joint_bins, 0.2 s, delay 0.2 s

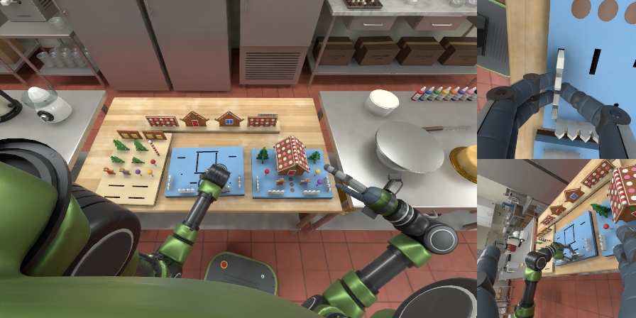R joints 38 -12 128 112 -101 92, 417 -192 1268, 57 74 -36, 22 -56 -80, 126, tips 0 -75 146, 12 74 147, -12 74 147. L joints -9 -12 103 -18 -59 -150, 435 191 915, -7 -1 -100, 96 29 -7, 1, tips 0 10 144, 12 -8 146, -12 -8 146. Torso joints 805. Base. Camera 98 17 1795, 50 13 -86, 26 -97 0

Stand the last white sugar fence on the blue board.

128 128 128 128 128 128 255 128 128 128 128 128 128 128 128 128 128 128 126 127 130 129 0 128 128 128 128 128 128 128 128 128 128 128 128 128
